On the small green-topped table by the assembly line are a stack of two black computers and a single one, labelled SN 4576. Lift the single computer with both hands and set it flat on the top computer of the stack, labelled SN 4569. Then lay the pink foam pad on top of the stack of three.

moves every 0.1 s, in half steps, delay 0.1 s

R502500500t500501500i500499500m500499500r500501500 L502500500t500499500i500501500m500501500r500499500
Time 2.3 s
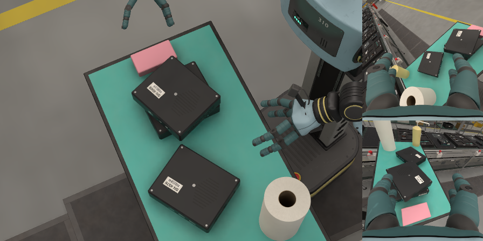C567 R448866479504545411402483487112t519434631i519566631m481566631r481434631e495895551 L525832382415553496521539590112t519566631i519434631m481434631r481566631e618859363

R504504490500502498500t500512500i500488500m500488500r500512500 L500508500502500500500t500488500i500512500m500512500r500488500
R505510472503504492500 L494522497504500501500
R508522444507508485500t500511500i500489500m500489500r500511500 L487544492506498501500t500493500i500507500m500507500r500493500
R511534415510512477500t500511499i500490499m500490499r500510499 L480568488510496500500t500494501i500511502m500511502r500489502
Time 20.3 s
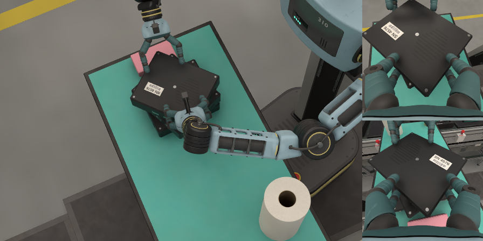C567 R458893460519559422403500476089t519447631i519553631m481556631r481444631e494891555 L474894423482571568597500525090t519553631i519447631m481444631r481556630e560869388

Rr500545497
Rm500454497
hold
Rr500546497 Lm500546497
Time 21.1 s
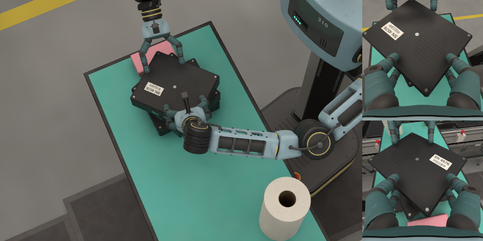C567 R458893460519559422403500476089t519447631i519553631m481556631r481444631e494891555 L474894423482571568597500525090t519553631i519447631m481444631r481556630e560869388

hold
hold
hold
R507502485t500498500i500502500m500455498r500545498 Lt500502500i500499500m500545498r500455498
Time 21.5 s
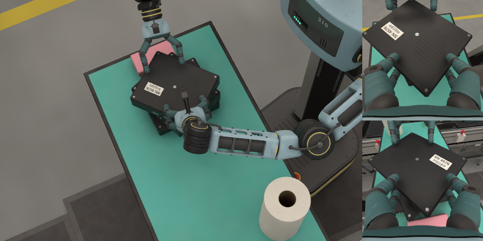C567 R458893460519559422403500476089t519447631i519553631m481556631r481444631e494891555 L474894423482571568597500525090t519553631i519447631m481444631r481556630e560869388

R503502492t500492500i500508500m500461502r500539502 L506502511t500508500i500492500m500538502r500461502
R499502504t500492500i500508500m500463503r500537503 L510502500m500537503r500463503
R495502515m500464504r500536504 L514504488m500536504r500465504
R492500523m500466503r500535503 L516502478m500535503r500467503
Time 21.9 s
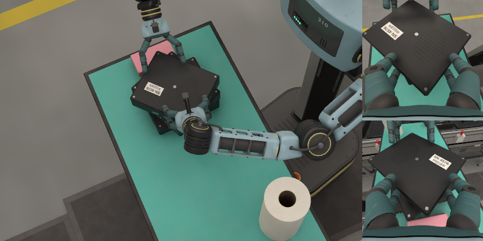C567 R457893461519558421403500476105t519439631i519560631m481554633r481445633e495891556 L475894423482570569597500524105t519561631i519440631m481444632r481553633e560869388

R489486530m500469502r500533502 L520488469m500534503r500469502
R486468532m500474501r500528501 L520468467m500529501r500476501
R489442530m500481500r500522500 L520440469m500522500r500483500
R493422527m500490499r500514500 L519422473m500513499r500491499
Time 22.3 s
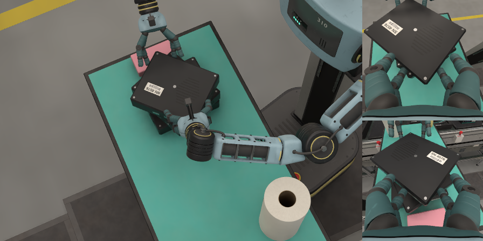C567 R454890466519557420403501477106t519439631i519561631m481536636r481463636e495890558 L477891417483570570597500524106t519561631i519439631m481464636r481536636e562868385

R498424522m500500499r500503500 L516424480m500502499r500501499
R499440516m500520498r500480498 L513442486m500483499r500517498
R499466508m500527496r500472496 L508468491m500473497r500526497
Rm500524496r500474496 Lm500474496r500524496
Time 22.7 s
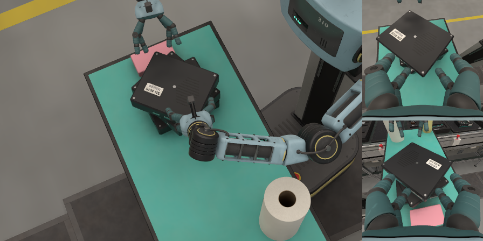C567 R454879469519557420403500477106t519439631i519561631m481545635r481455635e492885559 L479880415483569570597500523106t519561631i519439631m481457635r481545635e562863384

Rm500515496 Lm500482496
Rm500508498r500492498
R506498501 Lr500504499
hold
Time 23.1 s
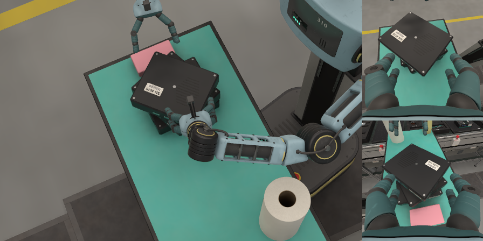C567 R453879469519557420403500477106t519439631i519561631m481560631r481440632e492885559 L479880414483569570597500523106t519561631i519439631m481440631r481560632e562863383

hold
hold
R505500497 L506500499
L507500497
hold
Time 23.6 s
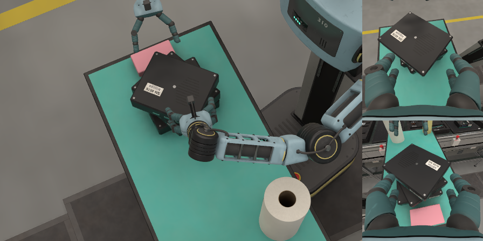C567 R453879469519557420403500477106t519439631i519561631m481561631r481439631e492885559 L479880414483569570597500523106t519561631i519439631m481439631r481561631e562863383

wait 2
R504500501
hold
Rt500498499i500502499m500502499r500498499
Rt500489496i500511496m500511496r500489496
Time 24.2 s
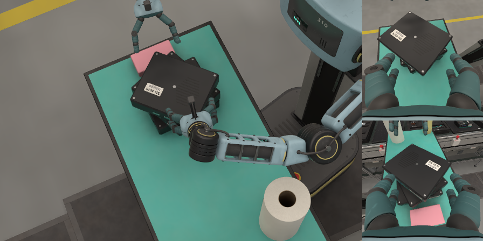C567 R454879469519557420403500477106t519439631i519561631m481561631r481439631e492885559 L479880414483569570597500523106t519561631i519439631m481439631r481561631e562863383

Rt500477490i500523490m500523490r500477490
Rt500472484i500529484m500529484r500471484
Rt500478486i500524485m500524485r500476485
Rt500488490
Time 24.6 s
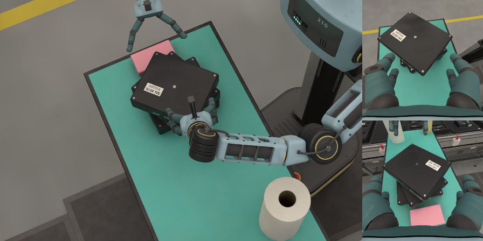C567 R454879469519557420403500477112t519410617i519588618m481588618r481412618e492885559 L479880414483569570597500523106t519561631i519439631m481439631r481561631e562863383

Rt500495496r500493494
hold
hold
R501514508t500506505i500495504m500495504r500505504 L519488495502498500500
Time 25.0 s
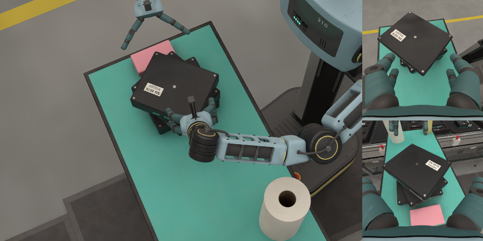C567 R454879469519557420403500477112t519405613i519594613m481594613r481406613e492885559 L479880414483569570597500523106t519561631i519439631m481439631r481561631e562863383

R497532518502498502500t500506504 L535476488504494501500
R490560535504494503500m500496503 L563458476508490501500
R486582546506490503500t500503502i500495503m500496503r500505503e525520506 L585446468511488504500
R482602558508488501500t500505502m500496502e525520506 L604438461515486505500
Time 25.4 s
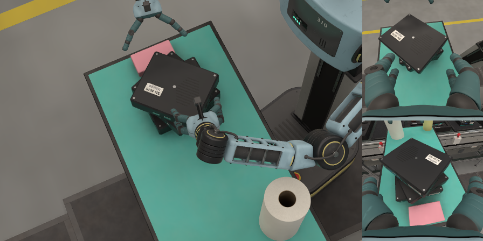C567 R452885473520558421403500475112t519412617i519590617m481589617r481410617e494887560 L485876412480568571596500527106t519561631i519439631m481439631r481561631e566865380

R477610561510488502500t500504502i500495502m500496502r500504502 L613436459517484505500
R475612563510488504500t500500501i500499501m500500499r500501501 L613440457519486505500
R476606557510488504500t500499500i500499501m500498501r500502501 L605446459519486505500
R482588546510490504500 L585456466515490505500
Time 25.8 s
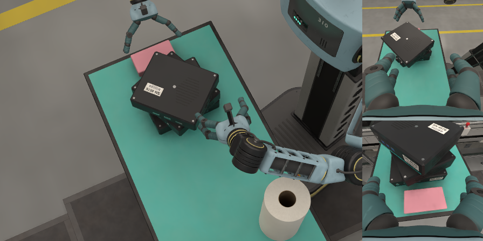C567 R447905484525561425405500468112t519414620i519585619m481585619r481414619e498890561 L504864404470559575593501537106t519561631i519439631m481439631r481561631e587870369

R486564532 L563468474512494502500
R493536519506496501500i500499500 L539480485
L519492493504500501500
hold
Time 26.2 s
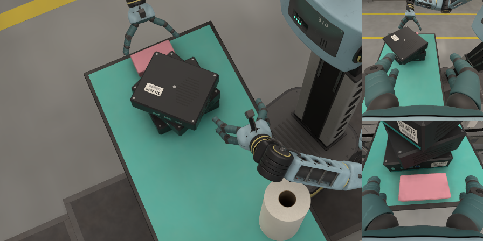C567 R446913488528564428407500464112t519416620i519584620m481585620r481416620e499890561 L512860401467555577592500540106t519561631i519439631m481439631r481561631e594871367

hold
hold
R506514491
R509530481
R513542472
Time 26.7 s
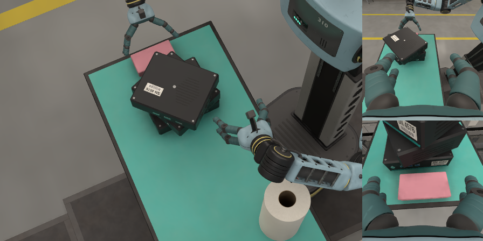C567 R445914488528564429407501464112t519416620i519584620m481585620r481416620e498890561 L512860401467554577592500540106t519561631i519439631m481439631r481561631e595871367

R513546470
R513540472500500502500
R512532476
hold
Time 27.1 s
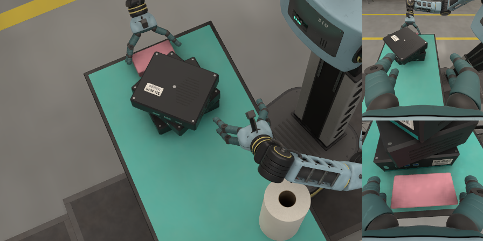C567 R447921483528564429407501464112t519416620i519584620m481584620r481416620e499893559 L512860401467554577592500540106t519561631i519439631m481439631r481561631e595871367

R507508493
hold
hold
hold
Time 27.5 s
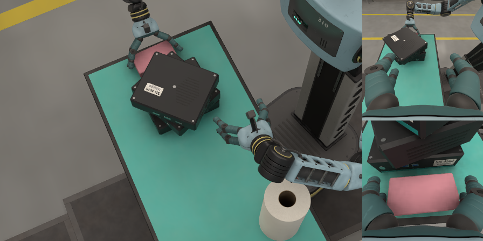C567 R448924481527564428407500464112t519416620i519584620m481585620r481416620e500894558 L512860401467554577592500540106t519561631i519439631m481439631r481561631e595871367

Rt500510506i500488508m500488508r500512508
hold
Rt500509505i500489507m500489507r500511507
Rt500507504i500494504m500492505r500507504
Rt500505503i500495503m500492505r500507504
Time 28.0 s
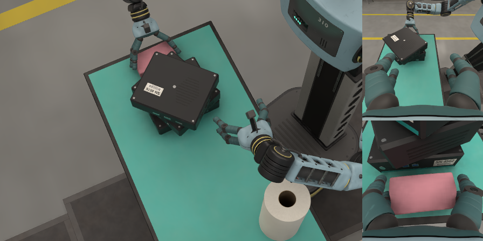C567 R448924481527564429407500464112t519426627i519572628m481577625r481424626e500894558 L512860401467554577592500539106t519561631i519439631m481439631r481561631e595871367

Rt500504503r500507504
Rt500501500i500496501m500494503r500505502
Rt500505502i500490504m500487505r500511505
R502492502t500503501i500496501m500492503r500506502
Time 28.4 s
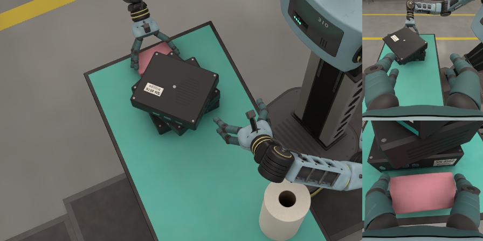C567 R448923481527565429407500464112t519430629i519568630m481575626r481426627e500894558 L512860401467554577592500539106t519561631i519439631m481439631r481561631e595871367

R498478510t500505502i500493503m500488505r500510504
R495454519t500499500i500505498m500496502r500504502
R493430527m500495503e490482510
R493412527498504500500r500504502
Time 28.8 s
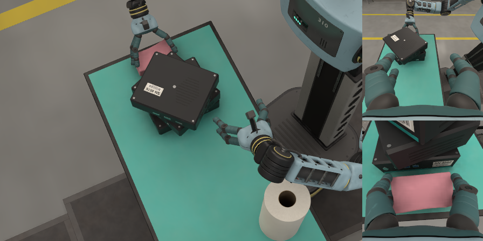C567 R447918484527565429407500464112t519432630i519566631m481571628r481429628e499892560 L512860401467554577592500540106t519561631i519439631m481439631r481561631e595871367

R496400522496506499500m500495503r500505503
R500404514496508497500m500495503
R501420508m500494503r500505503
R501446504498506500500m500494502r500506503
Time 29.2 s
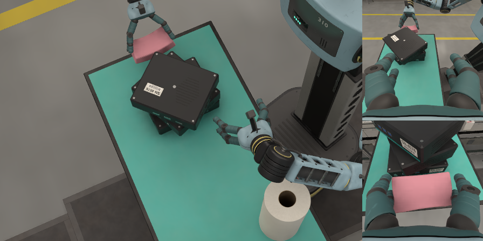C567 R446902487525563427405500468112t519432630i519568630m481570630r481430629e497888562 L512860401467554577592500539106t519561631i519439631m481439631r481561631e595871367

hold
hold
R504496501500500500500r500505502
hold
hold
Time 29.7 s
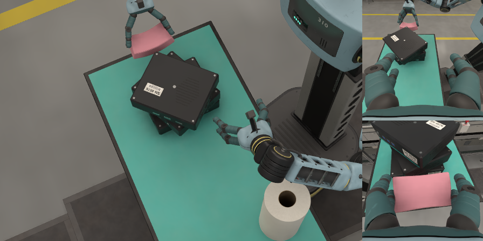C567 R446899487524563426405500469112t519432630i519568630m481569630r481431630e497887563 L512860401467554577592500539106t519561631i519439631m481439631r481561631e595871367

R502482498r500505501
R502462498500504500500
R505428497502506500500
R508406491502510500500
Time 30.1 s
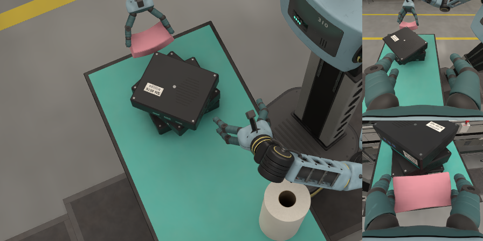C567 R446897487524563426405500470112t519432630i519568630m481569630r481432630e496887563 L512860401467554577592500540106t519561631i519439631m481439631r481561631e595871367

R518400469502514500500
R530412442502520500500
R542442412500522500500
R549472393500522500500e481500480
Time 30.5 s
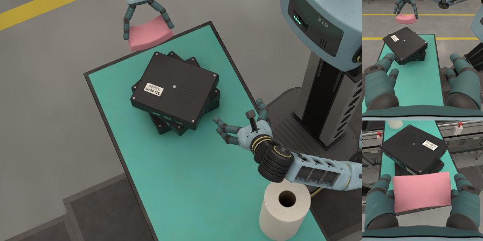C567 R447882482518565426403500477112t519432630i519568630m481569630r481432630e493882563 L512860401467554577592500539106t519561631i519439631m481439631r481561631e595871367

R553494383498522502500
R553502379498522502500
R555504380496522501500r500503502
R555506380498522500500e470512442
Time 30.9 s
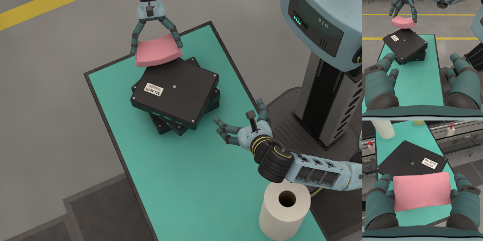C567 R455879464508565425401500490112t519432630i519568630m481569630r481432630e489881560 L512860401467554577592500539106t519561631i519439631m481439631r481561631e595871367

R552508385498522500500e470520426
R549512395498520500500
R535524425r500504501
R522536457
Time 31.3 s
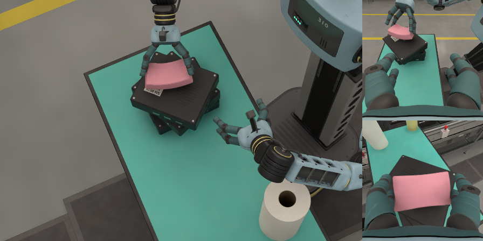C567 R463880443498565424400500504112t519432630i519568630m481568630r481431630e484884547 L512860401467554577592500540106t519561631i519439631m481439631r481561631e595871367

R511540486498502502500
R504534499
R504524503m500495502
hold
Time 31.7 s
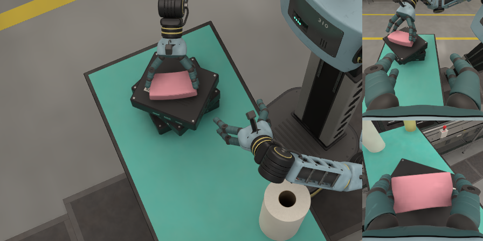C567 R465886440496564423400500505112t519432630i519568630m481570629r481430629e485886548 L512860401467554577592500540106t519561631i519439631m481439631r481561631e595871367

Rm500493503
Rr500506503
Rm500492503
Rr500507503
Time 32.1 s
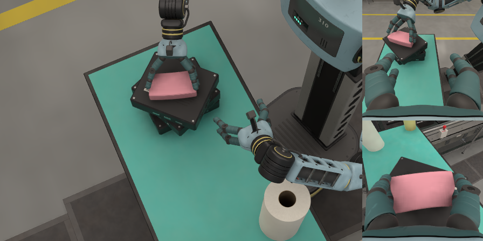C567 R465887440496564423400499505112t519432630i519568630m481571629r481430629e486886548 L512860401467554577592500540106t519561631i519439631m481439631r481561631e595871367

Rt500487492i500513492m500505496r500493495
Rt500477486i500523486m500519488r500479487
Rt500480487m500522485r500477484
R502500500m500519486r500480484
Rm500510492r500491492
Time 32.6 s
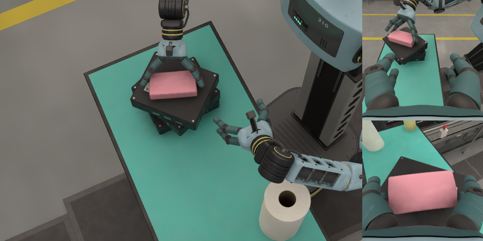C567 R465887440496564424400500505112t519411617i519588618m481588618r481411617e486886548 L512860401467554577592500540106t519561631i519439631m481439631r481561631e595871367

Rm500502498r500499499
Rm500499501r500501501
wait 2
R504498501
R503490505
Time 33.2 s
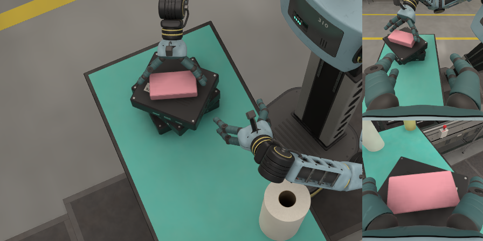C567 R465887440496564423400500505112t519410616i519591616m481591615r481408615e486886548 L512860401467554577592500540106t519561631i519439631m481439631r481561631e595871367

R504476511
R502460523
R504444535500498500500
R505436554500494500500
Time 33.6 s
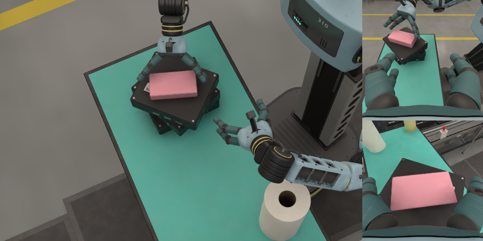C567 R465882442496564423400500505112t519410616i519591616m481591615r481408615e485884549 L512860401467554577592500539106t519561631i519439631m481439631r481561631e595871367

R506434572500490500500
R505438586500488500500e511470551
R507442590500488500500e518478548
R506450580500488500500
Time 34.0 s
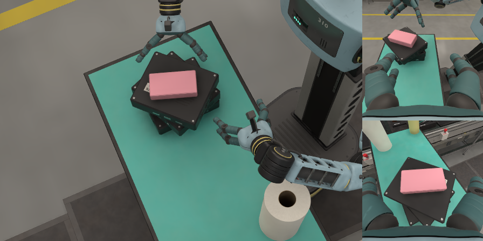C567 R466873453499564423400500500112t519410616i519591616m481591615r481408615e485880555 L512860401467554577592500539106t519561631i519439631m481439631r481561631e595871367

R505460562500490500500
R503474539
R502488521
R503496509
